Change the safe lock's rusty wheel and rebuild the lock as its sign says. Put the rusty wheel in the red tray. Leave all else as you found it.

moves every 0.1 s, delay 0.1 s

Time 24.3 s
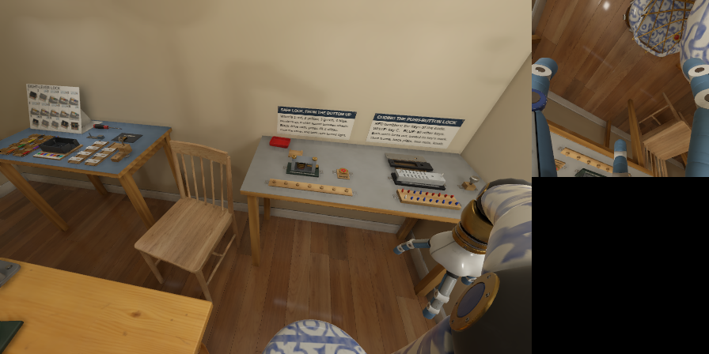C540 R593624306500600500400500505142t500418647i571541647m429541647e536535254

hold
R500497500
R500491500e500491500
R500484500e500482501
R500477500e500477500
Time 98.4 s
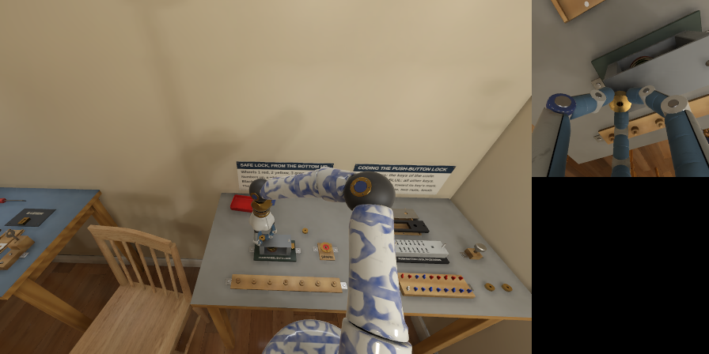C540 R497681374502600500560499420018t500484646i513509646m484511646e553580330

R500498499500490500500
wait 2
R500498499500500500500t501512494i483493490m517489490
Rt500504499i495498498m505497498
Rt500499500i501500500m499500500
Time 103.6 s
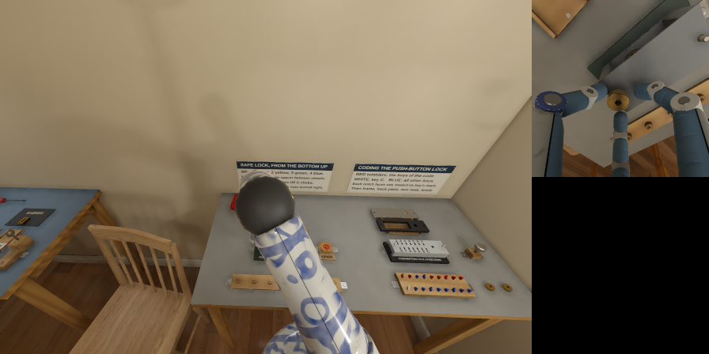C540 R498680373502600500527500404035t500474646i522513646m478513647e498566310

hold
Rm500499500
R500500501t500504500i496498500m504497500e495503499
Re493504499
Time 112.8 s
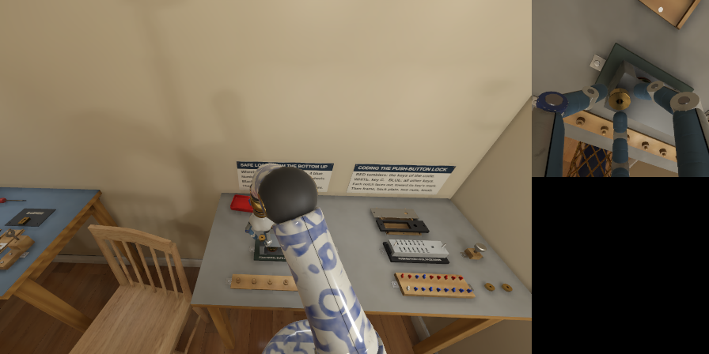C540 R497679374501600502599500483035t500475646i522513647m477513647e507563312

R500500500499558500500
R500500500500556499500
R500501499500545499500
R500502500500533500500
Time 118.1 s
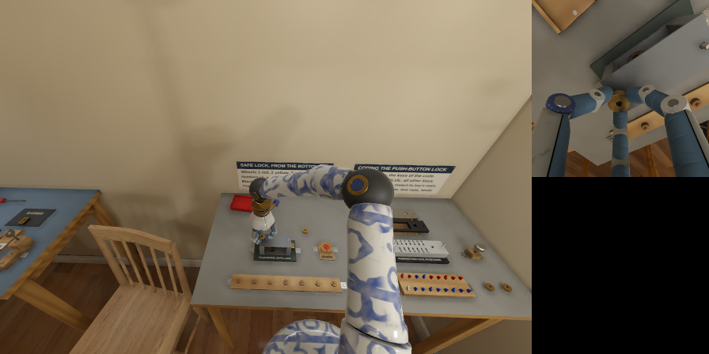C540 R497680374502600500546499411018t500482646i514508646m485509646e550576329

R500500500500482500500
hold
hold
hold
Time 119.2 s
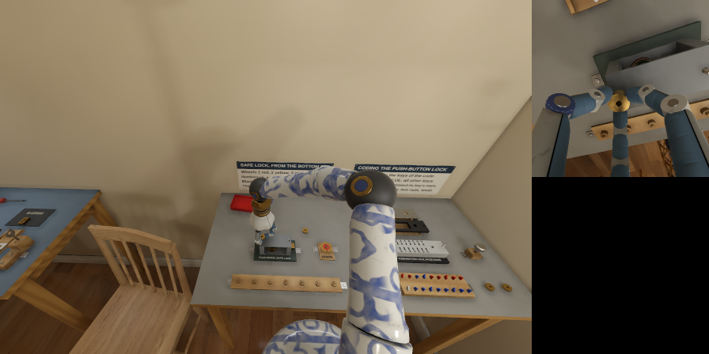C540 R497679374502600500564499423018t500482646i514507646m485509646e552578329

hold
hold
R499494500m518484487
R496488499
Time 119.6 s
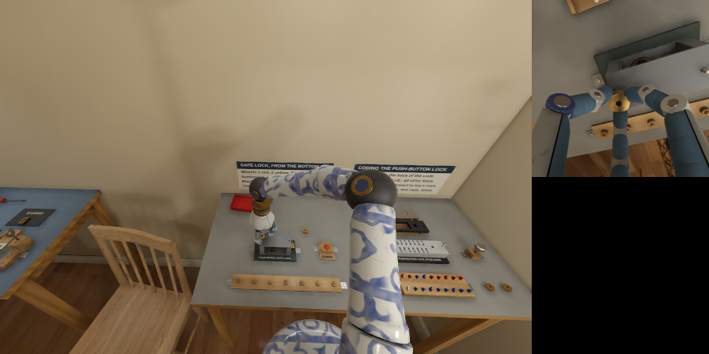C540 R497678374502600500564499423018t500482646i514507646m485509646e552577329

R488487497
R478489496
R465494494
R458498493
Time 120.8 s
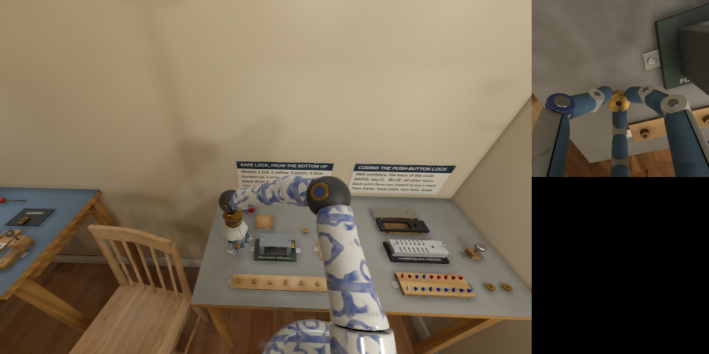C540 R473691370502600500564499423018t500482646i514507646m484508646e534587335

R501519499
R501511500
R500505500
hold
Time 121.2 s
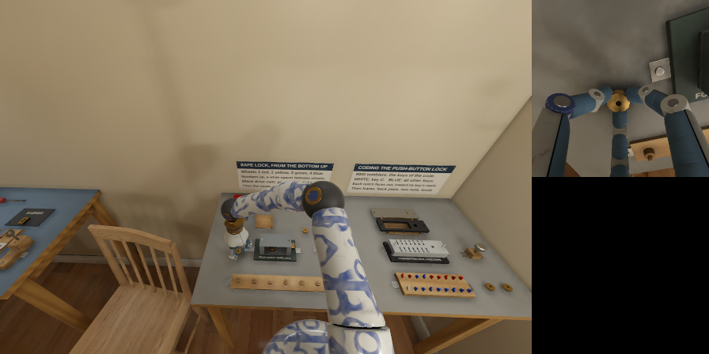C540 R473698370501600500564499423018t500482646i514507646m484508646e532592337

R500500500
hold
Rt500516492i486488490m514489491
Rt500505498i495495498m505496498
Rt500499500i501500500m499500500
Rt500499500i501501500m499501500
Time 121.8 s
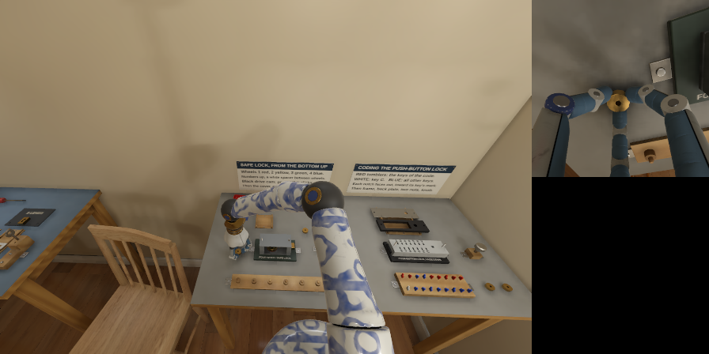C540 R473699370501600500564499423020t500481647i514507646m484508646e532592337

Rt500499500i501501500m499501500
Rt500498500i502501500m498501500
Rt500494500i506503500m495502500
Rt500487500i512507500m490506500
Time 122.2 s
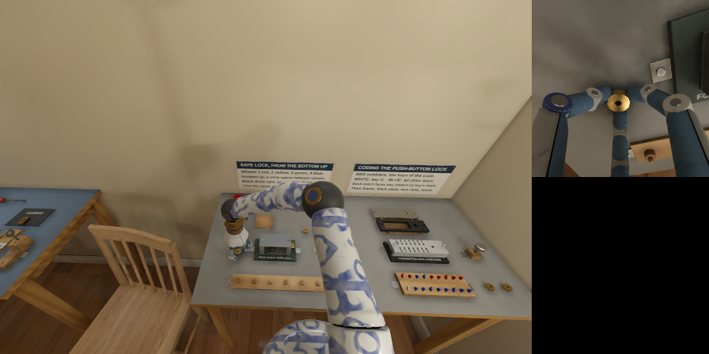C540 R473699370501600500564499423025t500478647i516509647m482510647e532592337

Rt500483500i515509500m487508500
Rt500479499i516510500m485510500
Rt500482499i516510500m484510500
Rt500484500i516510500m480512500
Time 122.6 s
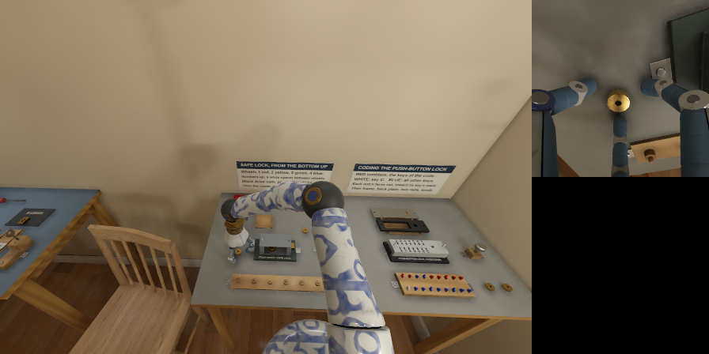C540 R473699370501600500564499423056t500461647i530517647m470517647e532592337

Rt500489500i517510500m483510499
Ri518511500m491505500
Ri519511499
Ri520512499
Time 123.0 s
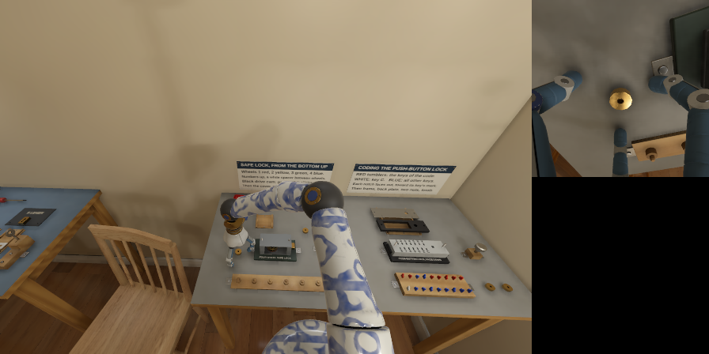C540 R473698370501600500564499424089t500444646i538522646m451529646e532592337

Ri520512499
Ri512506499m501500500
hold
hold
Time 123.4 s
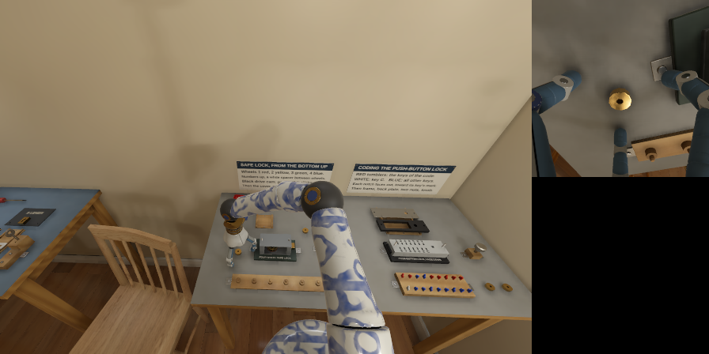C540 R473698370502600500564499423098t500444646i550530646m451529647e532592337

R502500501i510505499
R502495500
R503486500500501500500i510504499
R503472500500506500500i507504499
R501462500500511500500i499499500
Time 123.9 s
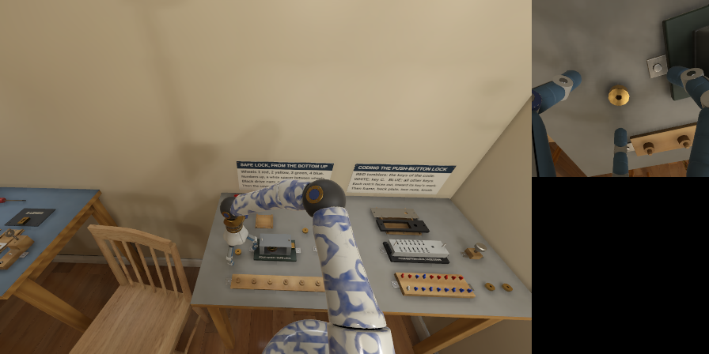C540 R473696370502600501564499423102t500444646i556532646m451529647e533590336

R500459500500514500500i492496501e507478491
R503462500499516500500i491495501
R510471501499515500500
R517479501499514500500
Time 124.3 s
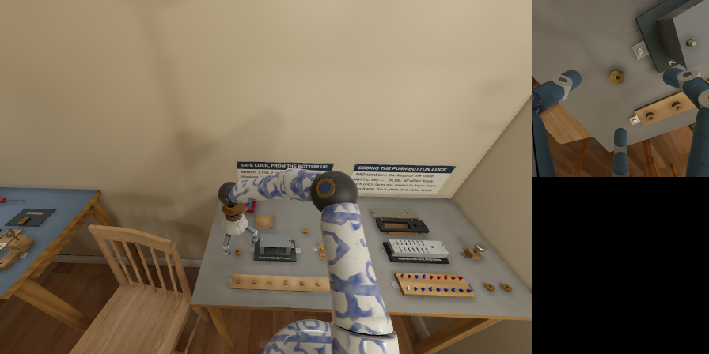C540 R474678370501600500545500411098t500444646i551529646m451529647e535581332

R527489501499514500500i498499500
R537495502500517500500
R547499502500521500500
R551500502499522500500
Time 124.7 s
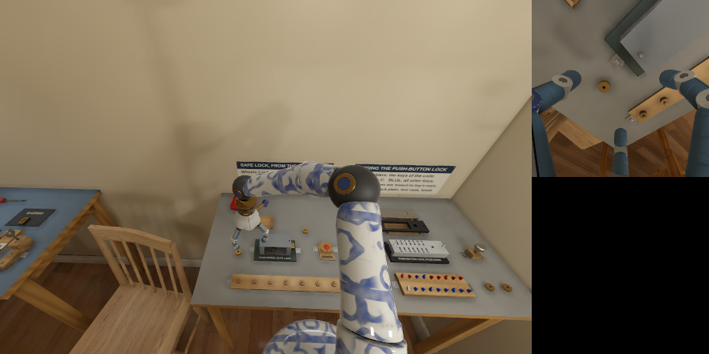C540 R485674370501600500527500404097t500444646i549528646m451529647e543574328

R550500502499519499500
R544500502500515499500
R532501501
R520502501500503500500
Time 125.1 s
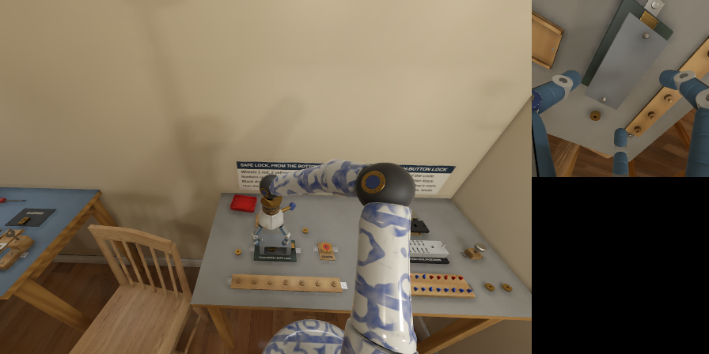C540 R507674371501600500497500400097t500444646i549528646m451529647e554568323

hold
R502500500
hold
hold
R500505499
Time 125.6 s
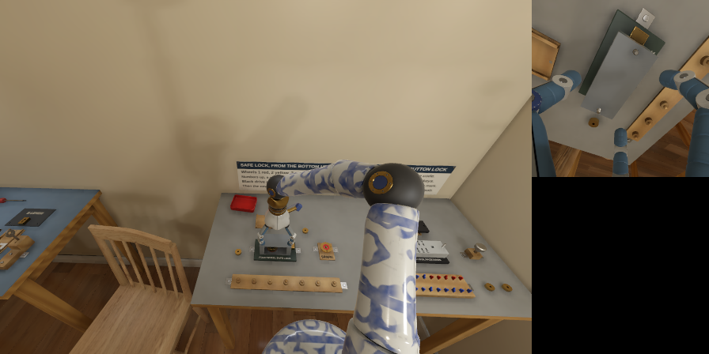C540 R511674371501600499496499400097t500444646i549528646m451529647e557568322

R499511499
R499517498
R500519498
R500516499
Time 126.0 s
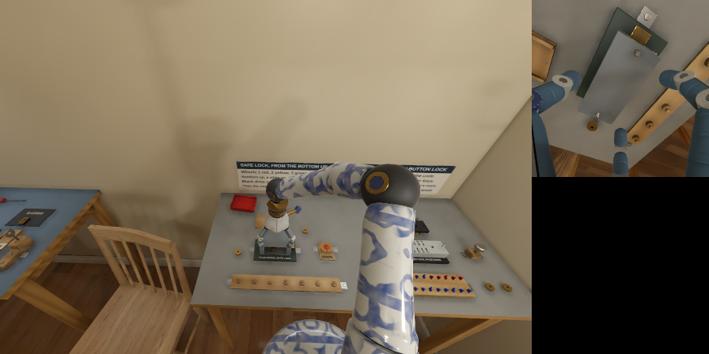C540 R510678371501600499496499400097t500444646i549528646m451529647e556570323

R500510500
R500505500
hold
hold
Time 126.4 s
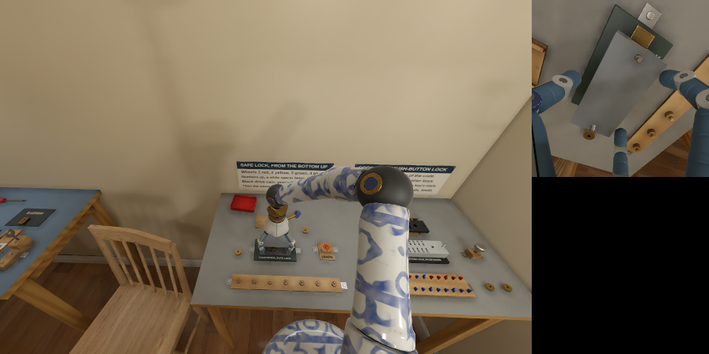C540 R511684370501600499496499400097t500444646i549528646m451529647e555572325

hold
Rt500513500i491495500m509494500
hold
Rt500512500i492496500m509495500
Rt500510500i493496500m508495500
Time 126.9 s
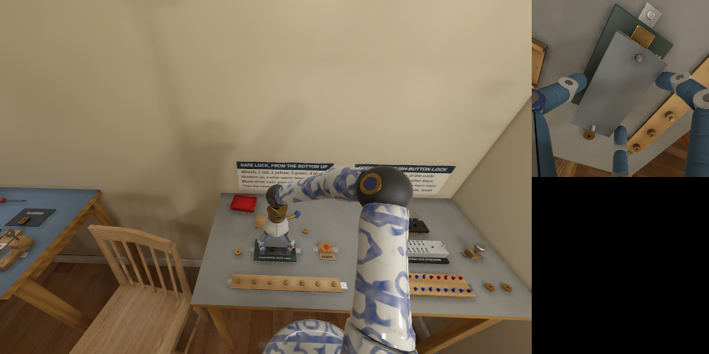C540 R510684370501600499496499400082t500453646i543525646m457525647e555572325

Rt500511499i493495499m508494499
Rt500513499i494495500
Rt500515497i496495500m504494499
Ri498495500
Ri498494500m502494500
Rt500513498i499494500
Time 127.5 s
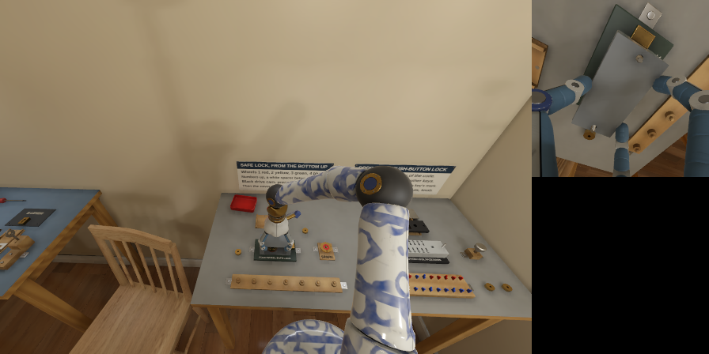C540 R510684370501600499496500400076t500456647i540526647m461525647e555572325

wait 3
R500499500
R500498500
hold
R500497500
R500496500
hold
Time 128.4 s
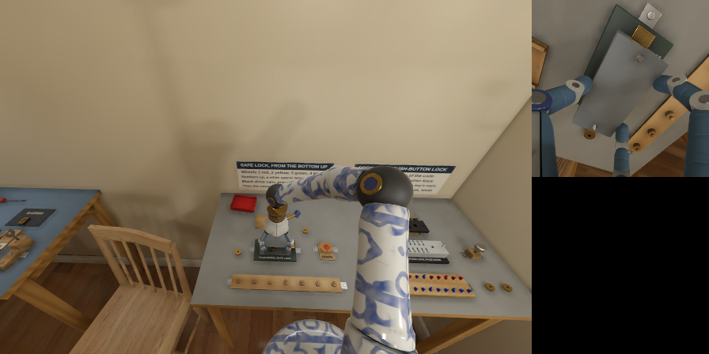C540 R510683370501600499496499400076t500457647i541526647m461526647e555572325

hold
hold
R500497500
R500494500
R501489499
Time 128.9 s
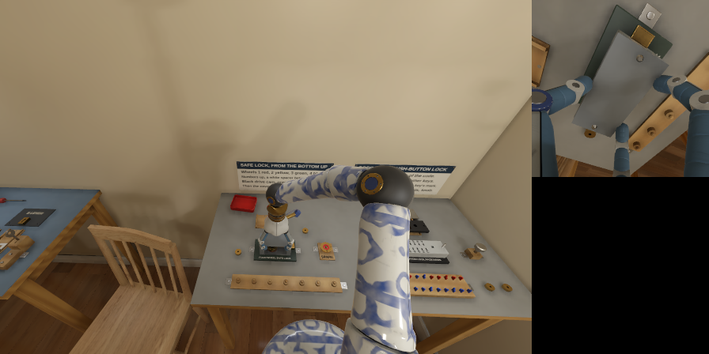C540 R510682370501600499496499400076t500457647i541526647m461526647e555571324

R500487500
R499485503
R497486508
R495490515
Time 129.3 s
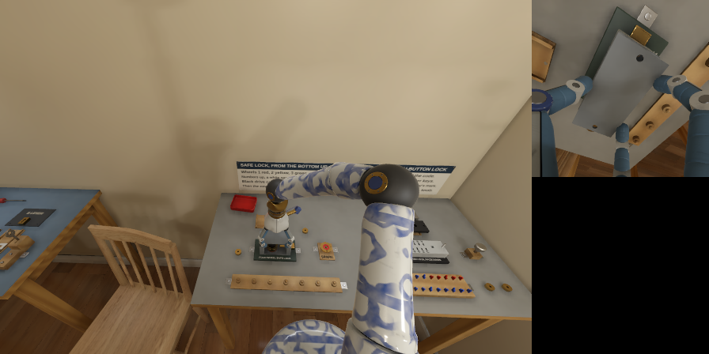C540 R510678371501600499496499400076t500457647i541526647m461526647e556569323

R493496522
R490499531
R487499538
R485499542
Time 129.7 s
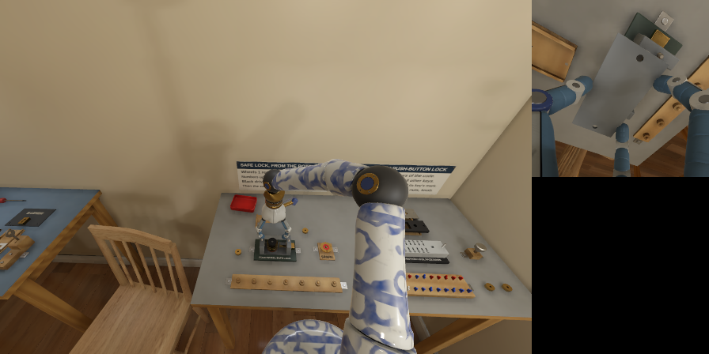C540 R507675380501600499496499400076t500457647i541526647m461526647e553573327

R485500542
R488500536
R491501529
R493505520
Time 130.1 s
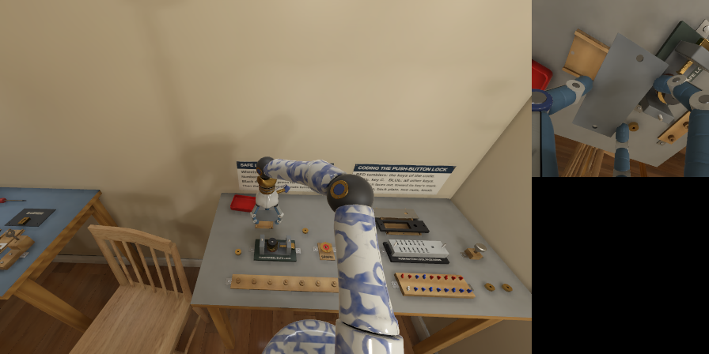C540 R502675397501600498496498400076t500457647i541526647m461526647e544585334

R495511513
R498518506
R500526502e500517506
R500532500
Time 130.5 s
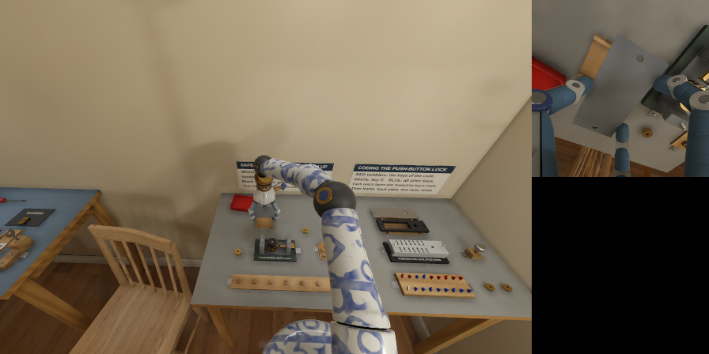C540 R500680403501600499496499400076t500457647i541526647m461526647e539593338

R500535500
R500529499
R500521500
R500513500
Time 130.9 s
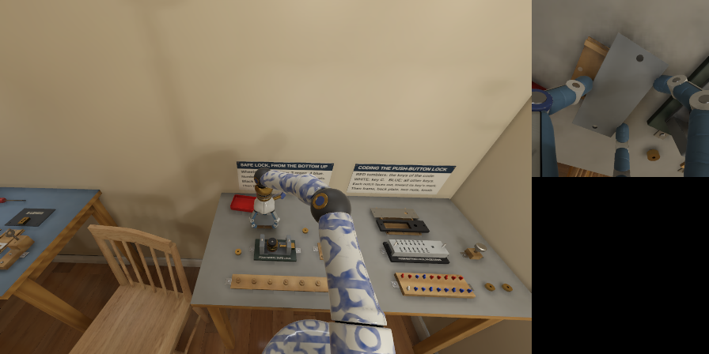C540 R500693403502600499496499400076t500457647i541526647m461526647e539601340

R500508500
hold
hold
hold
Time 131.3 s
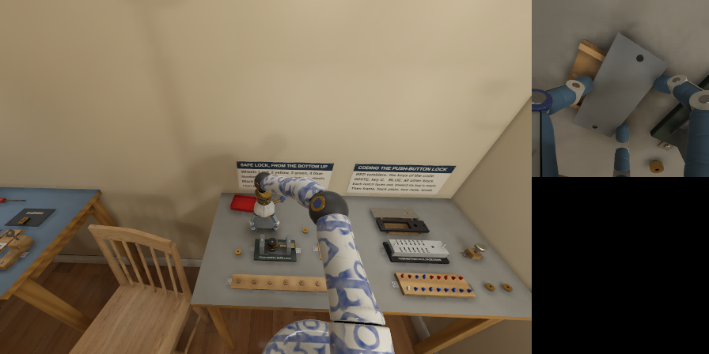C540 R500697403501600499496499400076t500457647i541526647m461526647e538603340

R500500500t500506499i499497500m501496500
Rt500500501i500500501m500500501
Rt500499500i501500500m499500500
R500498499t500499500i502500500m498501500
R500493499t500498499i502501499
R500488500t500498500i503501500m497501500
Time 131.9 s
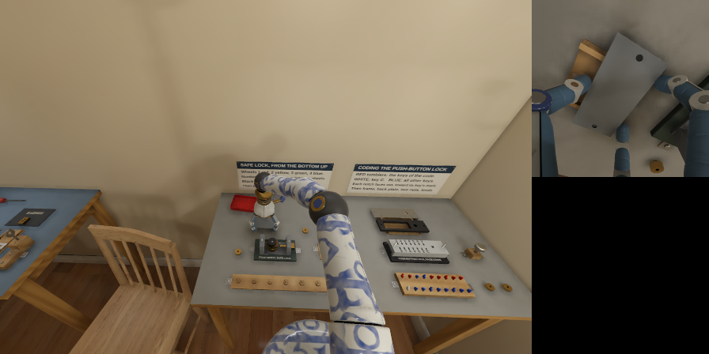C540 R499697403501600499496500400079t500455648i541527647m460527648e538603340

R501486500t500490500i508503500m492503500
R501487500t500490500i507502500m493502500
R500491500i504501499m495500499
Rt500497499i501499499
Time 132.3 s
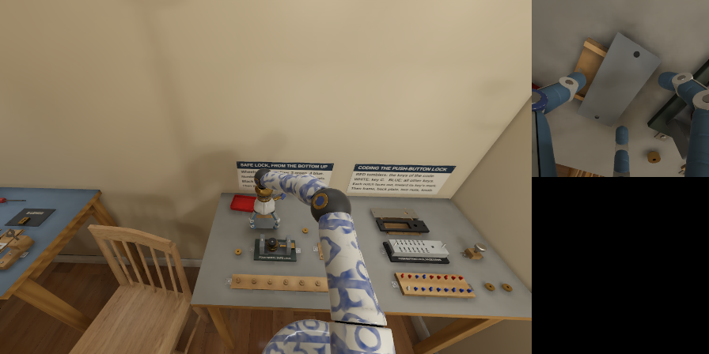C540 R500692403501600500496500400093t500447647i548529647m454529648e539600340

hold
Ri500499500
R500499500t500503500i498498500m502498500
R500493500t500509500i493496500m507496500
R500486499500499499500t500512500i489494500m510494500
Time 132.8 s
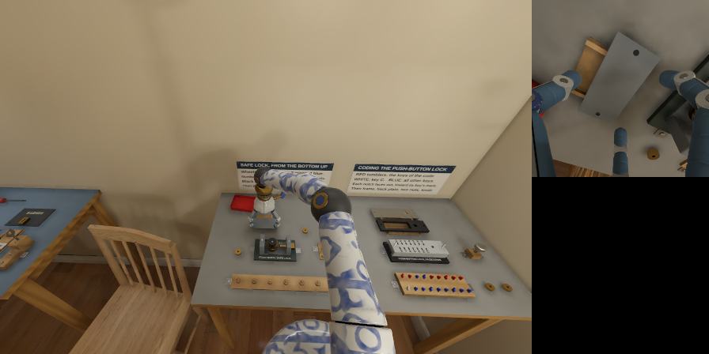C540 R500691403501600499496500400095t500444646i548528646m452528647e539599339

R501479497501495499500t500510500i489494500m510494500
R502474495500491500500t500511500i490494500m510494500
R503474490500489500500t500511500i490494500m510494500
R504478484500488500500t500512500i490494500m510494500
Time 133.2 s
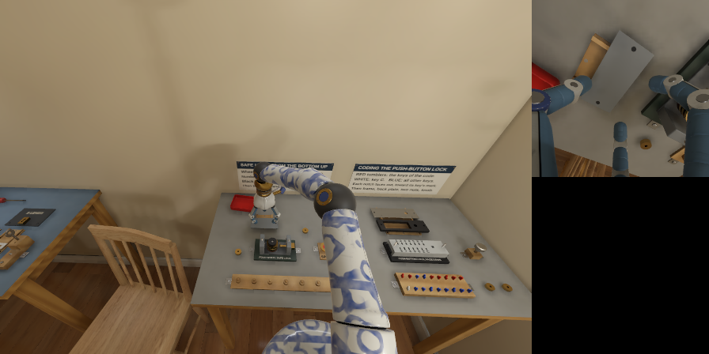C540 R500683402502600500503500400069t500457647i537521647m463521647e540594338

R506484478500487500500t500502500i499499500m502499500
R508490472500486500500t500510497i487493496m513492496
R510495465500484500500t500502500i498499500m502499500e525478486
R512498459499482500500t500504500i497498500m504498500
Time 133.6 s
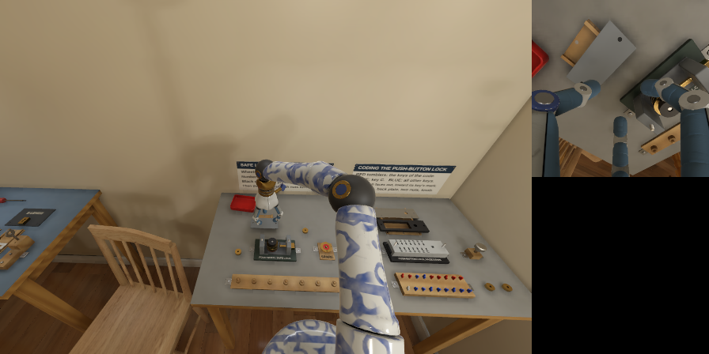C540 R502676395502600501519501402052t500466647i530517646m470517647e547583333

R512499459499482500500t500505499i493496498m507496498
R510501464499486500500t500519492i477486488m524486488
R507505475499492500500t500502500i498499500m503498500
R503507487t500494503i507504504m492505504
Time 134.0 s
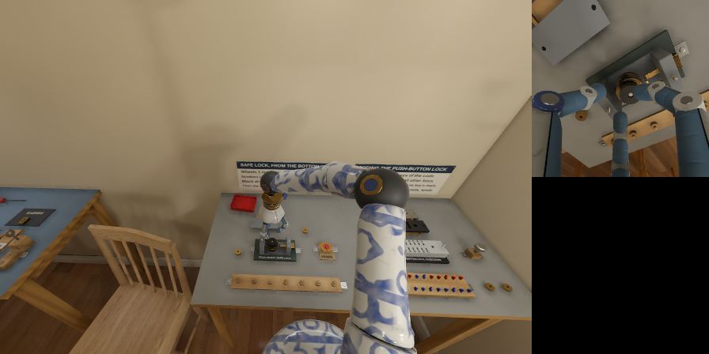C540 R507676377502600502545501411025t500477644i517510643m483510643e557574326

R501505496
Ri507504503
R500500500
hold
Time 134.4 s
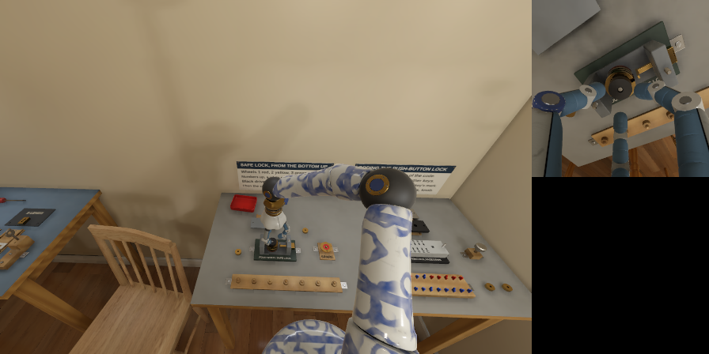C540 R508678373502600501547500412039t500472647i524513646m476514647e558573325

R500501500
R500504500
R500508499
R500513499
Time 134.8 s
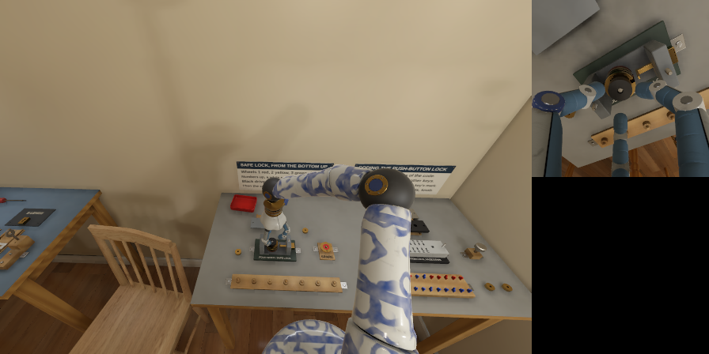C540 R507679373502600501547500412041t500471647i524514647m475514647e558574326

R500516499499501500500
R500514499
R500509500
hold
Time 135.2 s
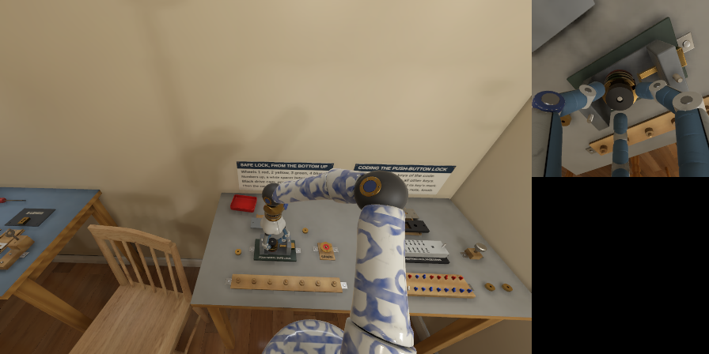C540 R507685373502600500546499411041t500471647i524514647m475514647e557577328

R500501500
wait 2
Rt500503500i497499500m503498500
Rt500505500i496498500m505497500
Rt500505500i496497500
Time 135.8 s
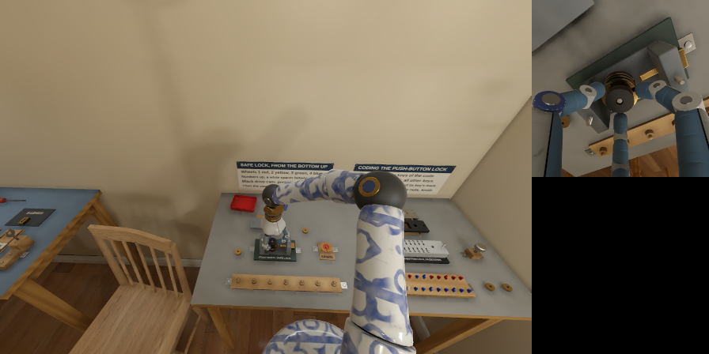C540 R507686373502600500546499411038t500473647i523514647m476514647e557578328

Rt500505500i496497500m505497500
Rt500505500i496497500m505497500
Rt500501500i499500500m502499500
Rt500514494i483490491m517490491
Rt500527484i467481476m532481475
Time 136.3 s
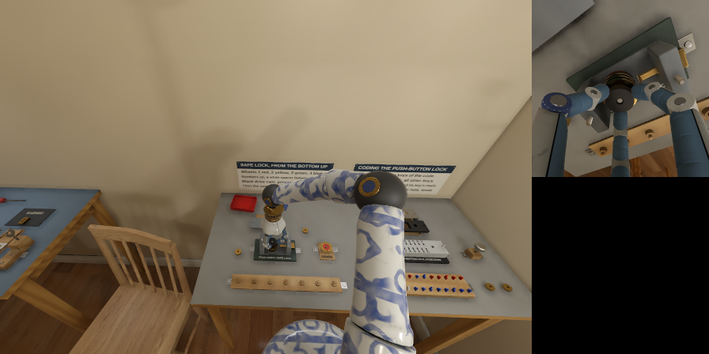C540 R507685373502600500546499411029t500477647i520511647m481511648e557578328

Rt500536475i459476462m541476461
Rt500535477i460477464m540476463
hold
Rt500533478
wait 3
R500497500
R500496500
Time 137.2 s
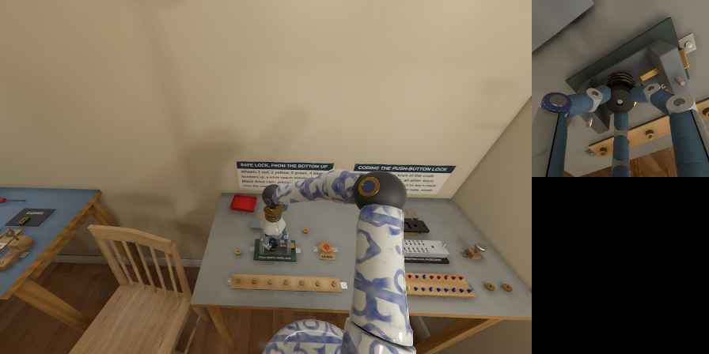C540 R507686373502600500546499411025t500480646i517512645m483511646e557578328

R500495500
R500494499
R500493499i462475465
R500492499
R501496500t500529482i467477472m534477471
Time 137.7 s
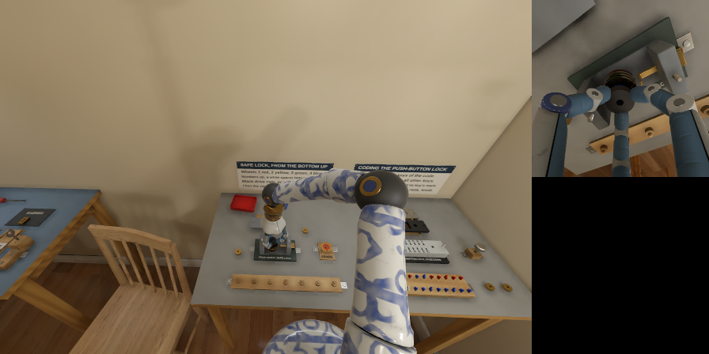C540 R507684373502600500546499411025t500480646i517511645m483512646e557577328

Rt500524487i472480479m529480478
R500498500
Ri471481479
hold
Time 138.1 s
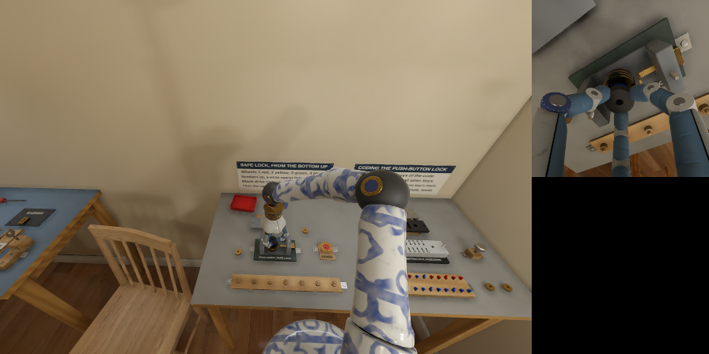C540 R507683373502600500546499411025t500479646i518510646m483511646e557576327

Rt500526485i470482478m530480477
R500499500t500524487i471483480m528481479
R500493500t500521490i476485485m524483484
R499487500t500518491i479487487m521485486
R493486502t500516492i481488489m519486488
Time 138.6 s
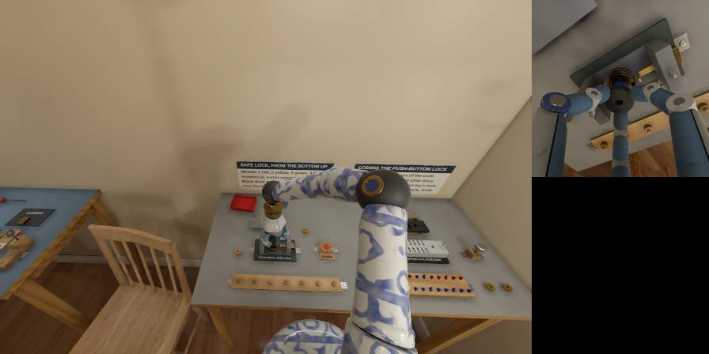C540 R507681373502600500546499411026t500478646i518510646m483511646e557576327

R486487506t500515493i483489491m517487490
R473492511t500515494i484490492m516489491
R461497515t500514494i485491492m515489491
R454500518i485491492m515490492
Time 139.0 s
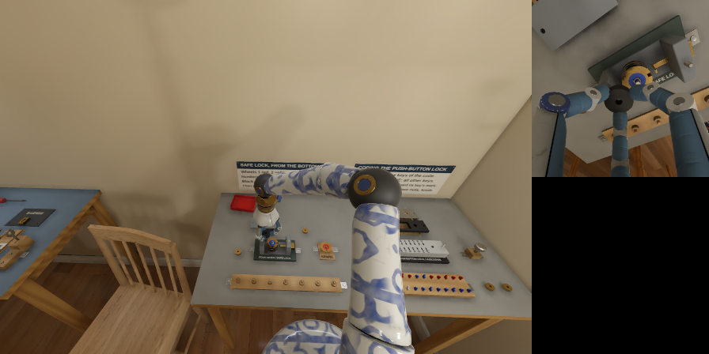C540 R499677377502600500546499411026t500477646i519510646m482510646e553575328

R453501519500500500500
R458502516t500515494
R466505513
R475512509
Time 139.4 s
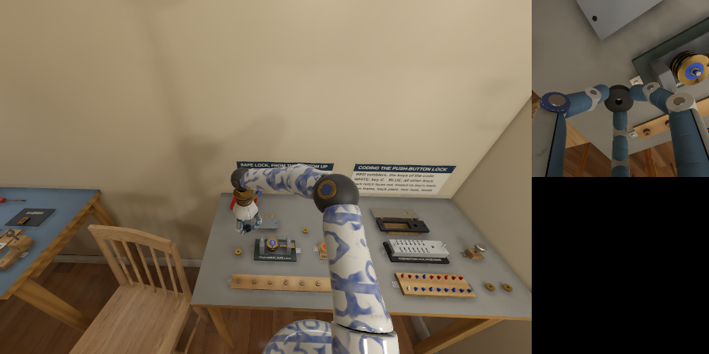C540 R481677384502600499546498411027t500477646i519510646m482510646e538584334

R482519507
R490527504
R495533502e495523507
R498534501
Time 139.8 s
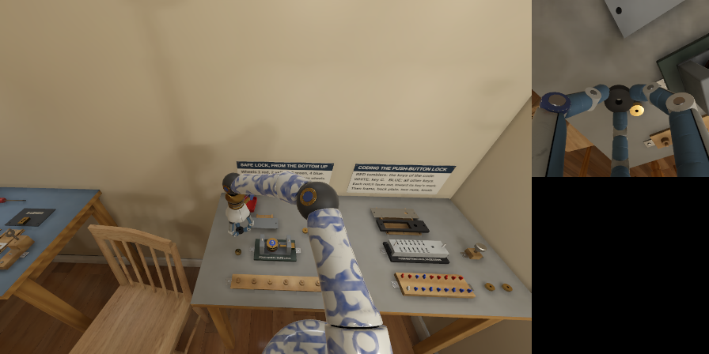C540 R474687387502600500546499411027t500477646i519510646m482510646e529592337

R500530501t500514494i486491493m514489492
R500520500
R501512500
R501505500
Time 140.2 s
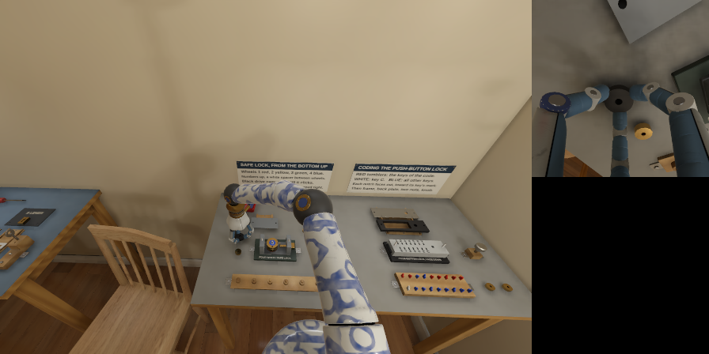C540 R474698387502600500546499411027t500477646i519509646m482510646e528600339

hold
hold
Rt500511496i489493495m511492495
Rt500504499i496498499m504497499
Rt500499500i501500500m499500500
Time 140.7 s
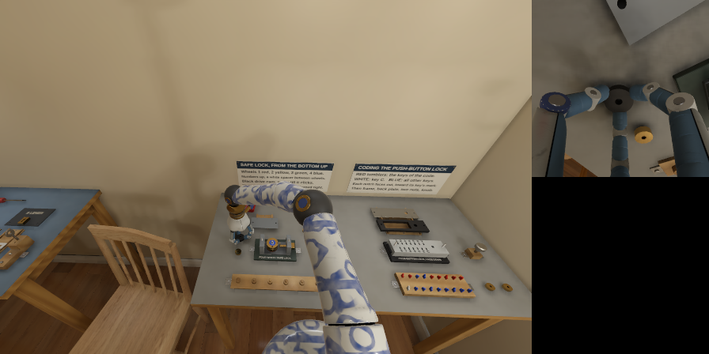C540 R474699387502600500546499411027t500477646i519510646m482510646e528601339

Rt500499500i501500500m499500500
Rt500498499i501501499m499501499
Rt500498499i502501499m498501499
Rt500496500i504503500m495503500
Rt500496500
